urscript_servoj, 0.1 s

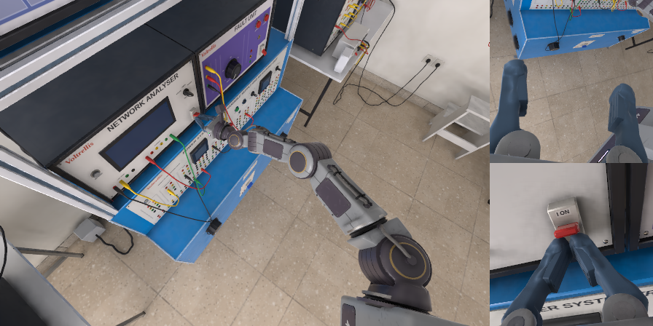R joints 84 52 28 44 -26 22 138, 566 -590 67, 91 -37 -18, -38 -93 0, 0. L joints 152 51 85 102 65 -48 131, 338 133 440, 34 -65 -68, -72 -64 25, 72. Torso joints 657. Base. Camera 340 -140 726, 4 -44 -90, -97 -23 7
servoj([1.4693, 0.9135, 0.4908, 0.7708, -0.4529, 0.3863, 2.4110]) # right
rq_move(255) # right
servoj([2.6595, 0.8935, 1.4841, 1.7855, 1.1398, -0.8346, 2.2866]) # left
rq_move(0) # left
set_torso([0.657])
set_base([0.000, 0.000, 0.0000])

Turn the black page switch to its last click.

servoj([1.5841, 0.9830, 0.4119, 0.9564, -0.5087, 0.4634, 2.2542]) # right
rq_move(254) # right
servoj([2.6591, 0.8943, 1.4850, 1.7875, 1.1392, -0.8342, 2.2887]) # left
set_base([0.000, 0.000, -0.0001])
